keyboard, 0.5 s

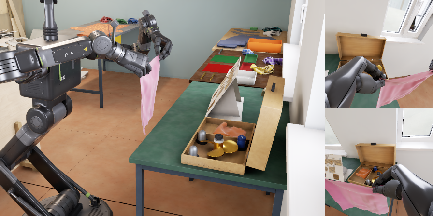R -66 366 1340, 19 71 68, 96 0 -26, 0, tips 19 44 126, 26 54 126, 8 51 126, -10 43 56, -22 42 51. L -5 367 1577, -19 67 -72, -97 0 26, 0, tips 18 -42 125, 25 -53 126, 7 -47 124, -10 -43 56, -22 -42 51. Base. Camera 1556, 1 36 93, 100 -2 0

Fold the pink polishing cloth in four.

B -4 -48 0.0
